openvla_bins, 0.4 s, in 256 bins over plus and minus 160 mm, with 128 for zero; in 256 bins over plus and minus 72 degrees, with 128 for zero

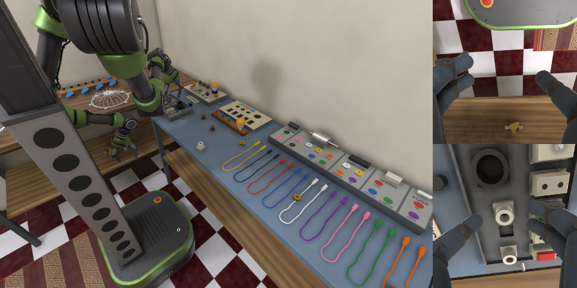R -249 -275 1146, -5 77 63, -78 37 -51, 48, tips 0 -33 145, 12 32 146, -12 32 146. L -504 76 1122, 0 76 65, -84 35 -41, 69, tips 0 44 145, 12 -42 147, -12 -42 147. Base. Camera 1413, 0 -76 -65

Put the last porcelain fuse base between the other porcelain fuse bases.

161 171 72 128 141 138 98 128 128 128 128 128 128 128 128 128 128 128 128 128 128 128 142 128 128 128 128 128 128 128 128 128 128 128 128
